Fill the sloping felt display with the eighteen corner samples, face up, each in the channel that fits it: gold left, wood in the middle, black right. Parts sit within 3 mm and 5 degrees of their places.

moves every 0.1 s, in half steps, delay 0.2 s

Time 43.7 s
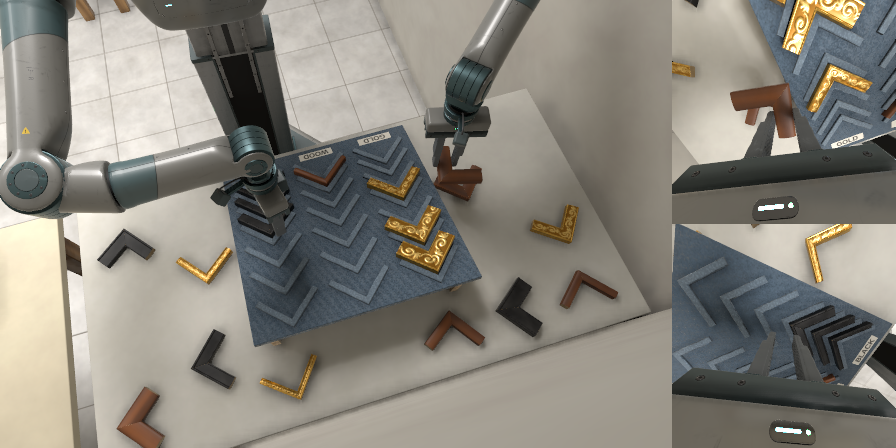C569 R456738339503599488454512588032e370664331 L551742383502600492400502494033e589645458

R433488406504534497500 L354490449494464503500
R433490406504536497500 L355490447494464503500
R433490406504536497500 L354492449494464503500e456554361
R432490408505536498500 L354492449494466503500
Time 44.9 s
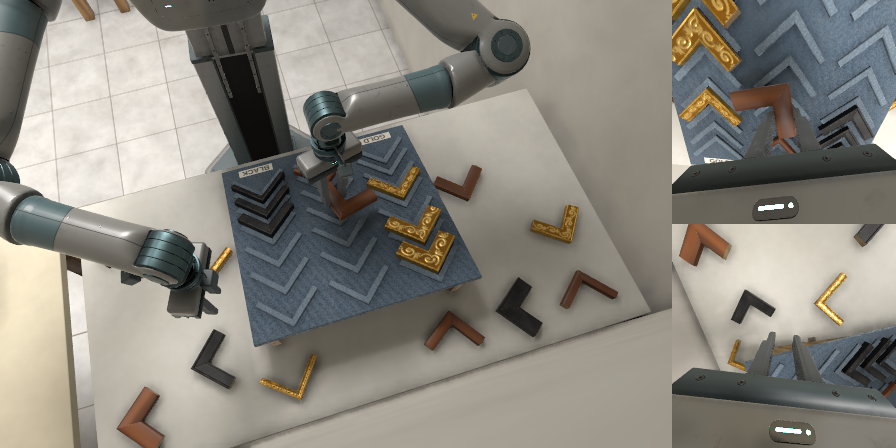C569 R426734295501600496507504600032e347659331 L485740358504599485418494443033e561671398

R464494450502520501500 L409498470495478504500
R477496471 L443498482
L470498492
hold
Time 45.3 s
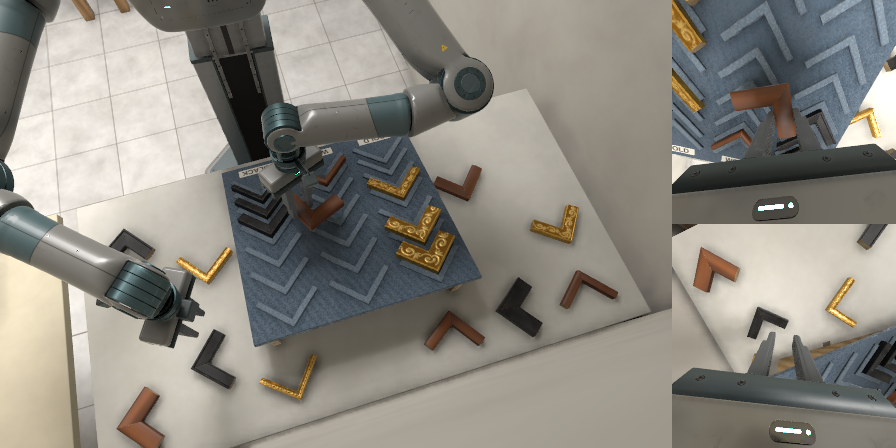C569 R419734286501600498519502598032e346658331 L469740352504599483427491432033e548677387

hold
hold
hold
hold
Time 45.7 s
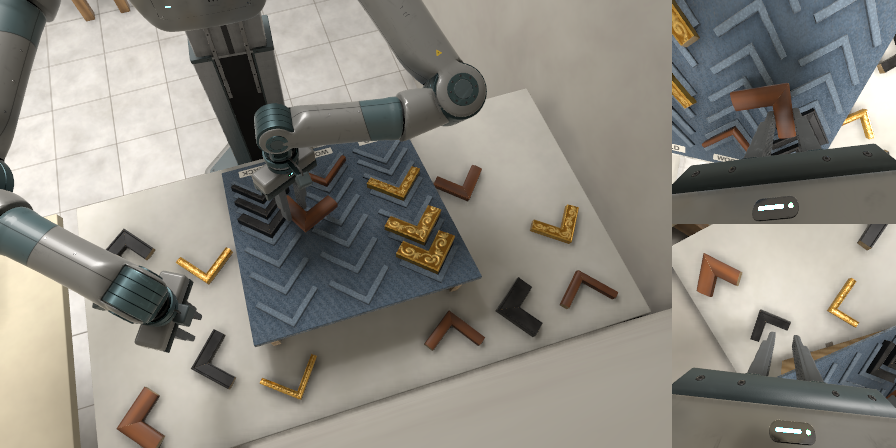C569 R419734285500600497520503598032e346658331 L468740352503598483427490432033e547677386

L500500500501498498500
L502500501
hold
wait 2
B502503501
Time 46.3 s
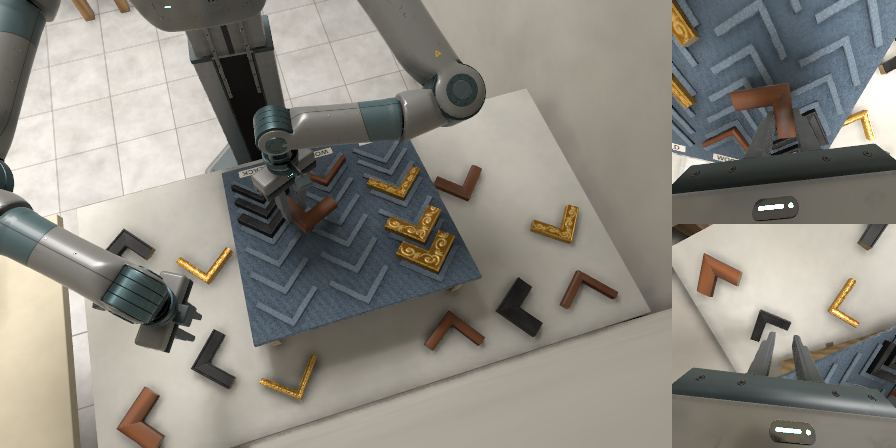C569 R419734285500600497520503598032e346658331 L468740352504598483428491431033e546677386

B507513504
B514526508
B521539511
B526548514
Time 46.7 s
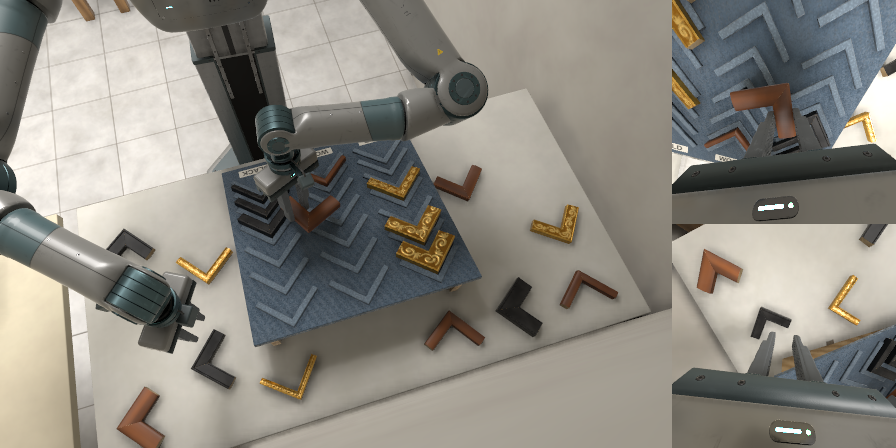C569 R425734284501600497519503598032e353658329 L473740351505598483429492430033e553677385

B528554516
B528554517
B526550515
B522541513
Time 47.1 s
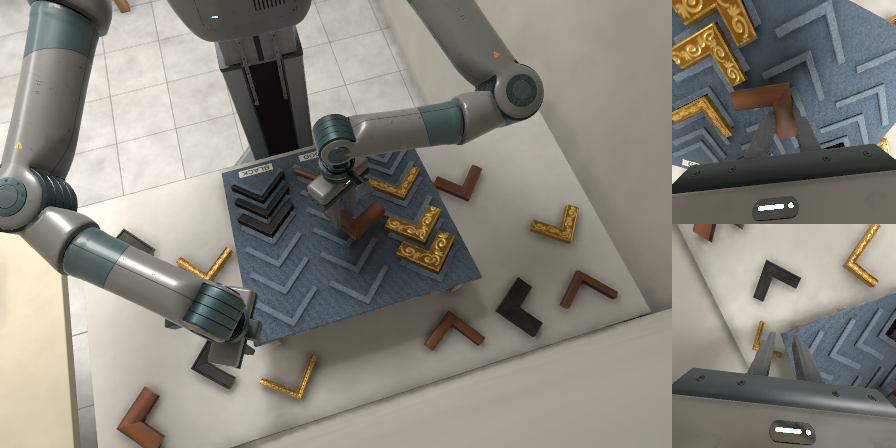C569 R458734277500600497514502599032e382658320 L503741346505599484432491427033e579677385

B516530509
B509516505
hold
hold
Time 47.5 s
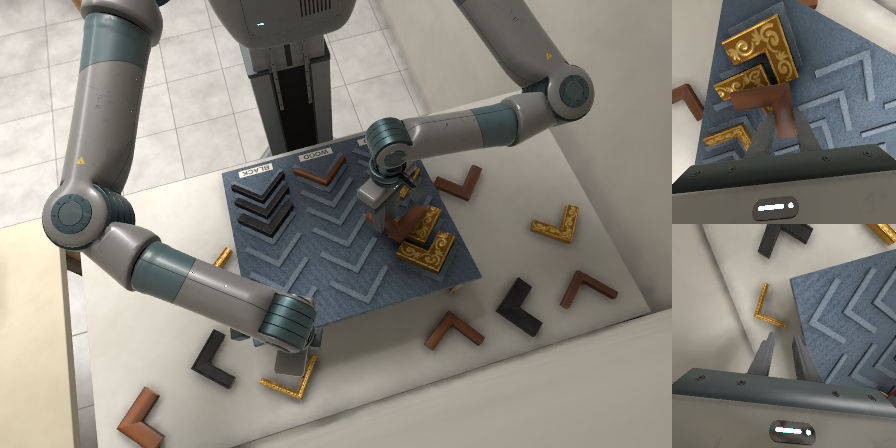C569 R478734275500600497512503599032e400658315 L521741345505598483434491426033e595677385

hold
hold
hold
hold
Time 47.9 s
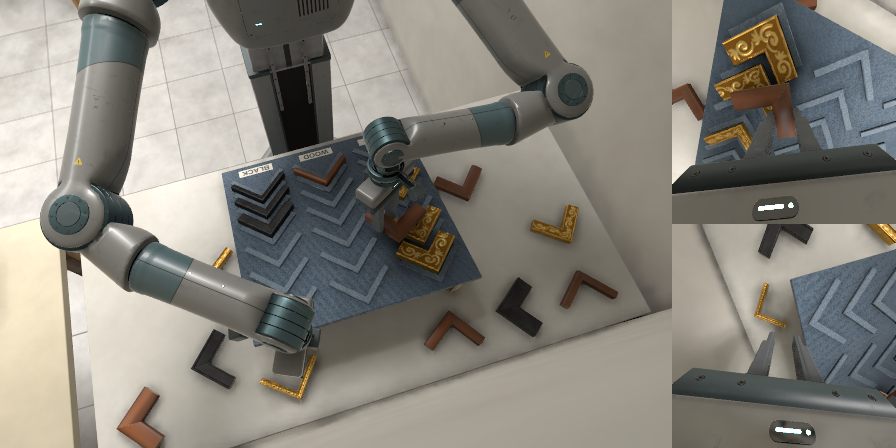C569 R476734275501600497512503599032e400658315 L519740345506598483434491426033e595677385

hold
hold
hold
hold
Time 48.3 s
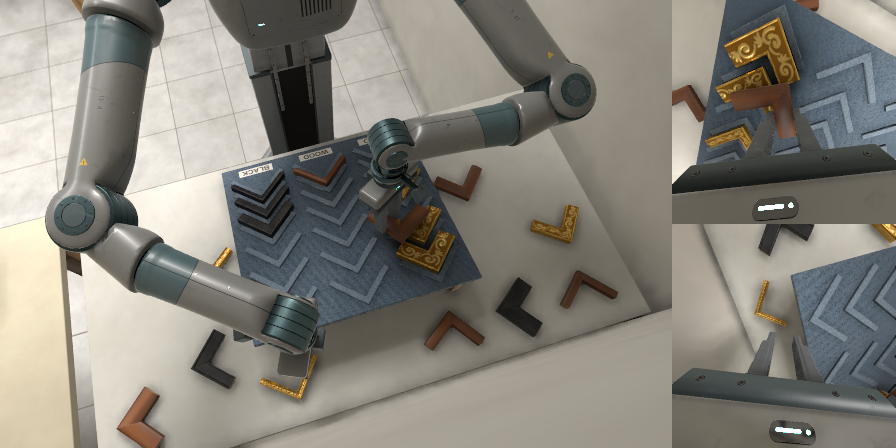C569 R477734275500600497512503599032e401658315 L520740345505598483434491425033e596677385

hold
hold
R492504487500506500500 L484490494499496502500
R479512469500510500500 L463482487497492501500
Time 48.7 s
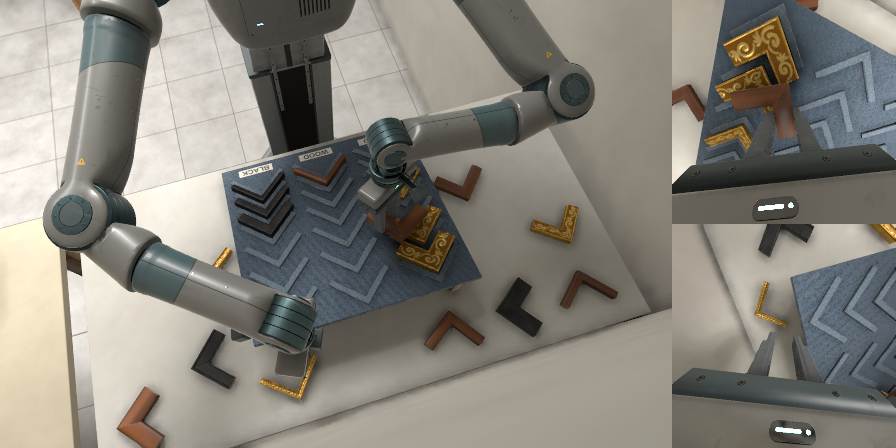C569 R477734275501600497512503599032e400658315 L520740345506598483434491426033e595677385

R467534449503518499500 L433476474496484502500
R457558435503522499500 L412476463496480502500
R452578427503526499500 L395482456495476504500
R452590427502524501500 L390492453495474504500e395518434
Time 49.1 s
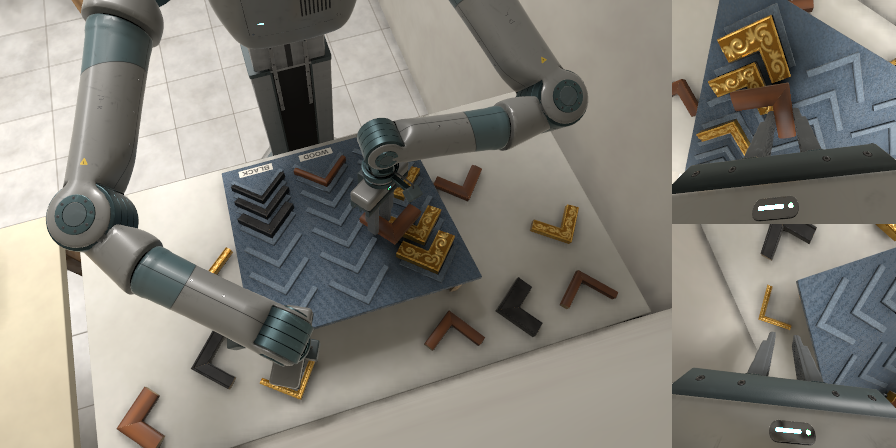C569 R473738268500600499519501598032e401659315 L512738342506598483439489422033e588679380

R459596439502522501500 L396508457493476503500
R466596451499518502500 L413524464493480503500
R480584469 L442538476
R488568485497506501500 L470542484496492502500
